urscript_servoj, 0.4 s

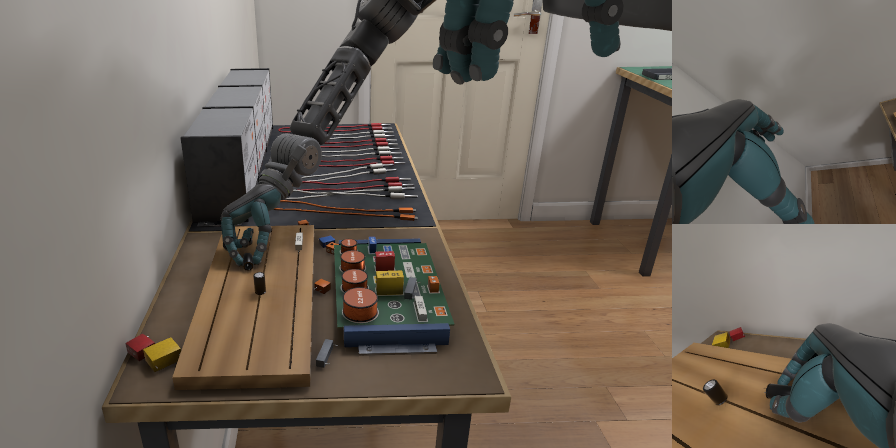R joints 15 59 -58 85 61 4 54, 493 -303 37, 20 67 -71, 96 -28 0, 5, tips 15 31 124, 16 60 125, 7 44 73, -10 40 65. L joints 49 60 -30 135 58 -100 53, 449 242 459, 0 0 -100, -100 0 0, 96, tips 15 12 123, 21 -106 124, 4 -106 125, -13 -107 122. Torso joints 483. Base. Camera 702 497 514, -38 -81 -45, -90 43 -1
servoj([0.2535, 1.0336, -1.0192, 1.4813, 1.0612, 0.0665, 0.9383]) # right
rq_move(241) # right
set_thumb([0.015, 0.031, 0.124]) # right
set_index([0.016, 0.060, 0.125]) # right
set_middle([0.007, 0.044, 0.073]) # right
set_ring([-0.010, 0.040, 0.065]) # right
servoj([0.8521, 1.0468, -0.5159, 2.3619, 1.0202, -1.7514, 0.9312]) # left
rq_move(0) # left
set_thumb([0.015, 0.012, 0.123]) # left
set_index([0.021, -0.106, 0.124]) # left
set_middle([0.004, -0.106, 0.125]) # left
set_ring([-0.013, -0.107, 0.122]) # left
set_torso([0.483])
set_base([0.000, 0.000, 0.0000])

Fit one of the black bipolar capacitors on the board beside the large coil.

servoj([0.2140, 1.0456, -0.9572, 1.5187, 1.0678, 0.0348, 0.9196]) # right
rq_move(255) # right
set_thumb([0.016, 0.043, 0.121]) # right
set_index([0.017, 0.050, 0.122]) # right
set_middle([0.007, 0.044, 0.069]) # right
set_ring([-0.010, 0.040, 0.060]) # right
set_base([0.000, 0.000, 0.0002])
